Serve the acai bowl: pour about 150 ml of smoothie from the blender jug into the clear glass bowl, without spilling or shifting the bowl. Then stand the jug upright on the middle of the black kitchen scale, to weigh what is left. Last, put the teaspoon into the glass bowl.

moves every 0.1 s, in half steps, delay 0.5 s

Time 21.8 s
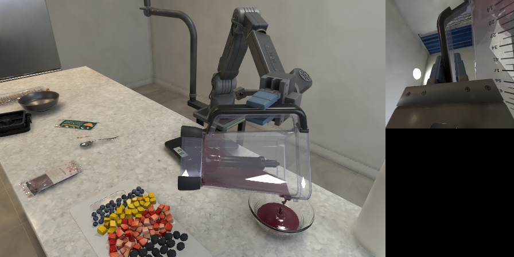C529 R527553360435503424505600500022

hold
hold
hold
hold
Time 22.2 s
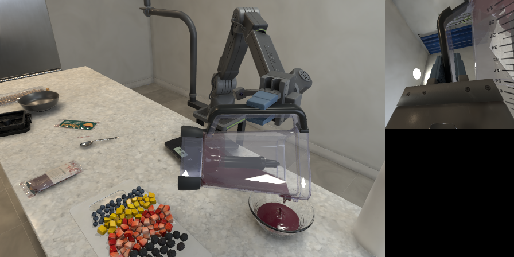C529 R527553360435503424505600500022

hold
hold
hold
hold
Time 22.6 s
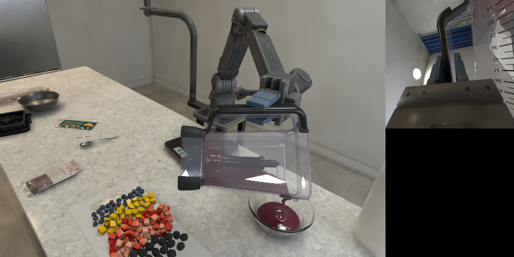C529 R527553360435503424505600500022

hold
hold
hold
hold
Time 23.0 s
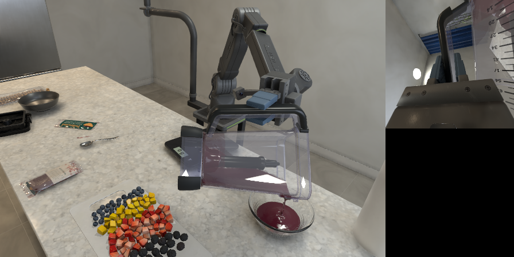C529 R527553360435503424505600500022

hold
hold
hold
R497496501
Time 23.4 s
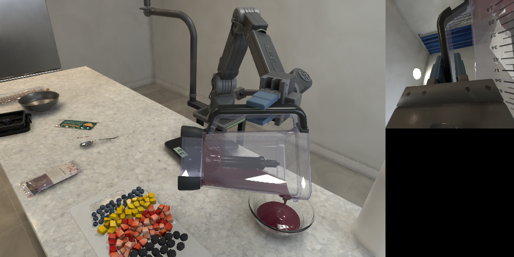C529 R527553360435503424505600500022

R491498500498500499500
R483504502499500493500
R473510503500500488500
R464514503500500484500
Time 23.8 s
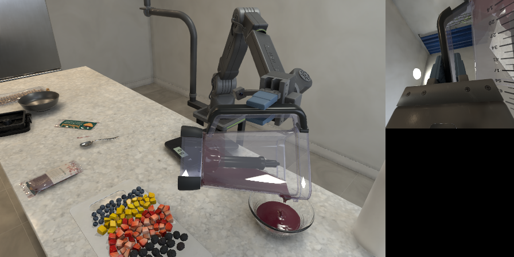C529 R527553360435503424505600500022

R456516501499500481500
R455516502498502478500
R455510502498502478500
R458502502499500481500
